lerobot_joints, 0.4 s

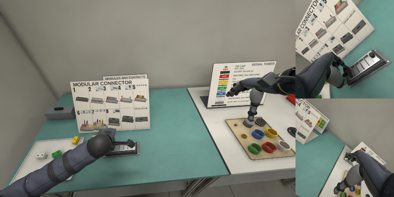R joints 19 123 -17 132 93 -43 42, 408 -365 337, 0 0 -100, 100 0 0, 96, tips 15 -12 123, 21 106 124, 4 106 125, -13 107 122, -28 104 102. L joints 29 35 -58 124 8 -94 57, 449 135 71, 1 14 -99, -100 3 0, 18, tips 13 -23 124, 15 -68 125, 7 -45 62, -10 -43 56, -22 -42 51. Torso joints 738. Base. Head -6 43. Camera 133 -9 655, 73 -7 -68, -10 -99 0
{"right_j1.pos": 19.3, "right_j2.pos": 123.3, "right_j3.pos": -16.7, "right_j4.pos": 132.5, "right_j5.pos": 92.9, "right_j6.pos": -42.5, "right_j7.pos": 41.5, "right_grip.pos": 100, "right_thumb_x.pos": 14.9, "right_thumb_y.pos": -12.0, "right_thumb_z.pos": 123.1, "right_index_x.pos": 21.1, "right_index_y.pos": 105.6, "right_index_z.pos": 124.2, "right_middle_x.pos": 3.9, "right_middle_y.pos": 106.2, "right_middle_z.pos": 125.3, "right_ring_x.pos": -12.5, "right_ring_y.pos": 106.7, "right_ring_z.pos": 121.6, "right_little_x.pos": -28.2, "right_little_y.pos": 104.4, "right_little_z.pos": 102.2, "left_j1.pos": 29.1, "left_j2.pos": 35.4, "left_j3.pos": -57.6, "left_j4.pos": 123.8, "left_j5.pos": 8.2, "left_j6.pos": -93.5, "left_j7.pos": 57.4, "left_grip.pos": 19, "left_thumb_x.pos": 13.5, "left_thumb_y.pos": -23.4, "left_thumb_z.pos": 123.9, "left_index_x.pos": 14.5, "left_index_y.pos": -68.2, "left_index_z.pos": 125.3, "left_middle_x.pos": 6.7, "left_middle_y.pos": -45.0, "left_middle_z.pos": 62.2, "left_ring_x.pos": -10.5, "left_ring_y.pos": -42.7, "left_ring_z.pos": 56.1, "left_little_x.pos": -22.0, "left_little_y.pos": -41.8, "left_little_z.pos": 50.8, "t1.pos": 737.6, "forward.pos": 0.0, "left.pos": 0.0, "turn_left.pos": 0.0, "pan.pos": -5.8, "tilt.pos": 42.9}

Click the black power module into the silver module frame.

{"right_j1.pos": 19.3, "right_j2.pos": 123.2, "right_j3.pos": -16.8, "right_j4.pos": 132.4, "right_j5.pos": 92.9, "right_j6.pos": -42.5, "right_j7.pos": 41.4, "right_grip.pos": 100, "right_thumb_x.pos": 14.9, "right_thumb_y.pos": -11.9, "right_thumb_z.pos": 123.1, "right_index_x.pos": 21.1, "right_index_y.pos": 105.6, "right_index_z.pos": 124.3, "right_middle_x.pos": 3.9, "right_middle_y.pos": 106.2, "right_middle_z.pos": 125.3, "right_ring_x.pos": -12.6, "right_ring_y.pos": 106.7, "right_ring_z.pos": 121.6, "right_little_x.pos": -28.2, "right_little_y.pos": 104.3, "right_little_z.pos": 102.2, "left_j1.pos": 25.8, "left_j2.pos": 40.7, "left_j3.pos": -53.5, "left_j4.pos": 124.9, "left_j5.pos": 13.7, "left_j6.pos": -83.4, "left_j7.pos": 60.3, "left_grip.pos": 3, "left_thumb_x.pos": 16.1, "left_thumb_y.pos": -48.3, "left_thumb_z.pos": 116.3, "left_index_x.pos": 18.5, "left_index_y.pos": -44.2, "left_index_z.pos": 117.3, "left_middle_x.pos": 6.7, "left_middle_y.pos": -45.0, "left_middle_z.pos": 62.1, "left_ring_x.pos": -10.7, "left_ring_y.pos": -43.0, "left_ring_z.pos": 56.0, "left_little_x.pos": -21.4, "left_little_y.pos": -41.2, "left_little_z.pos": 50.9, "t1.pos": 737.8, "forward.pos": -0.1, "left.pos": 0.0, "turn_left.pos": 0.0, "pan.pos": -5.8, "tilt.pos": 42.9}
